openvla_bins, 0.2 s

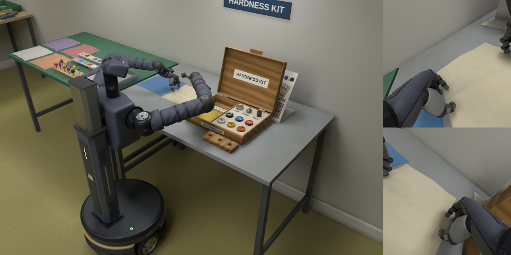R 61 -191 2302, -6 81 59, 59 -45 67, 20, tips 15 22 124, 15 72 125, 6 43 74, -10 40 66, -22 39 60. L -107 -261 2413, 16 88 44, -65 43 -63, 21, tips 15 -22 124, 15 -72 125, 7 -44 74, -10 -40 66, -21 -39 60. Base. Camera 1123, -1 -84 -55

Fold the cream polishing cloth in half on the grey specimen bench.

128 129 129 128 128 128 54 128 128 128 128 128 128 128 128 128 128 128 128 128 128 128 128 129 128 128 128 128 56 128 128 128 128 128 128 128 128 128 128 128 128 128 128 128 128 128 128
